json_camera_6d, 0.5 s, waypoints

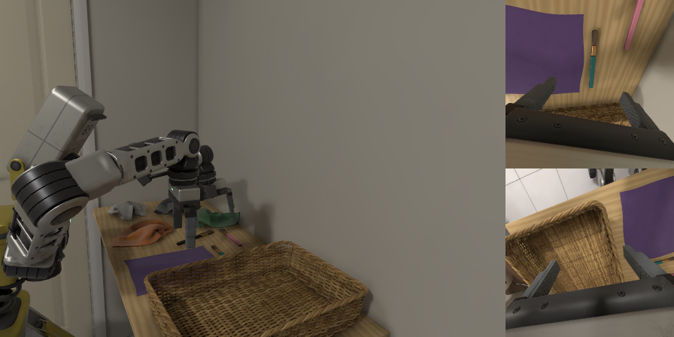R -163 150 791, -4 98 21, -43 -20 88, 110. L -124 162 1099, 19 97 15, 92 -23 33, 110. Base. Camera 532, 4 -98 -21
{"right": {"position": [-0.163, 0.150, 0.791], "rotation": [-0.904, 0.055, -0.424, -0.426, -0.204, 0.881], "gripper": 0.110}, "left": {"position": [-0.124, 0.162, 1.099], "rotation": [-0.352, -0.080, 0.933, 0.916, -0.233, 0.326], "gripper": 0.110}, "base": [0.000, 0.000, 0.000]}

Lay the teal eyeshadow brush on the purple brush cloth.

{"right": {"position": [-0.163, 0.150, 0.791], "rotation": [-0.904, 0.056, -0.424, -0.426, -0.204, 0.881], "gripper": 0.110}, "left": {"position": [-0.146, 0.159, 1.109], "rotation": [-0.534, -0.053, 0.844, 0.844, -0.088, 0.529], "gripper": 0.110}, "base": [0.000, 0.000, 0.000]}
